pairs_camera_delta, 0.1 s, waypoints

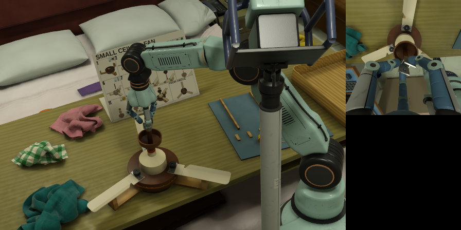R -93 20 1534, 7 76 65, 98 6 -17, 24, tips 0 -16 143, 20 9 146, -20 9 146. Base. Camera 1290, -6 -76 -65

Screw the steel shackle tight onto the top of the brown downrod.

position x=-2 y=+0 z=+0 rotation rx=+0.1 ry=-0.8 rz=-0.4 grip=+23 thumb thumb_x=+0 thumb_y=-17 thumb_z=+3 index index_x=+8 index_y=+7 index_z=+1 middle middle_x=-9 middle_y=+6 middle_z=+1 | base forward=+0 left=+0 turn_left=+0.0
